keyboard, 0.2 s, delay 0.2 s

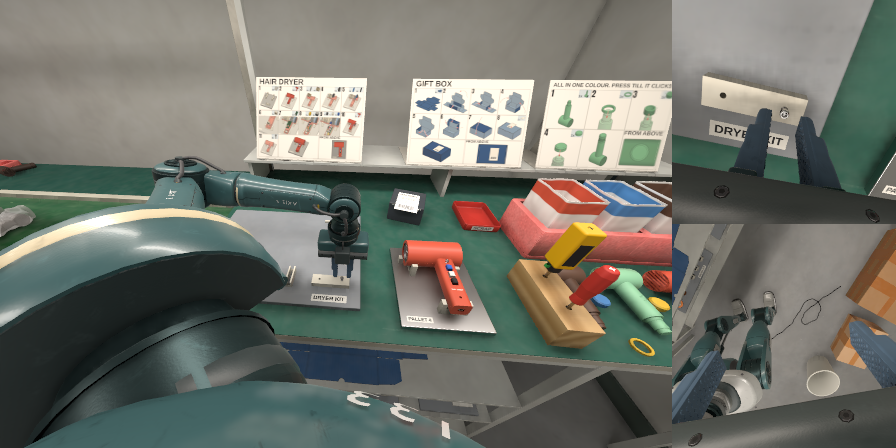R 394 147 -139, 0 100 0, 68 0 -73, 110. L 16 456 370, -1 100 0, 100 1 -7, 23. Base. Head 47 39. Camera 521, 0 63 78, 100 0 0

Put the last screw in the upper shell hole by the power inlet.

L> d1 f10
